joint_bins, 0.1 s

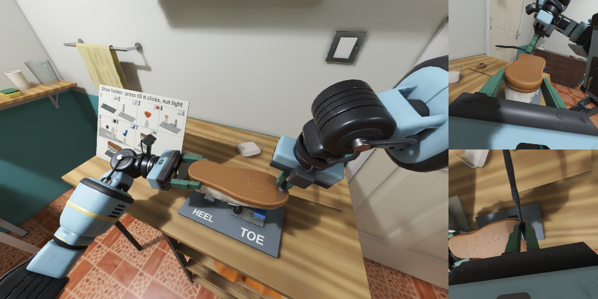R joints 143 47 -99 129 -90 82 111, 442 -170 170, 29 3 -96, -45 -87 -17, 12. L joints 70 22 -31 86 -59 76 -70, 513 34 142, -23 -97 -1, -97 23 -2, 75. Torso joints 355. Base. Camera 215 -7 466, 77 -7 -64, -8 -100 0

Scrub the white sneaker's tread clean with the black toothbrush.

130 127 127 131 129 128 132 0 128 128 128 129 128 128 128 153 128 128 128 128
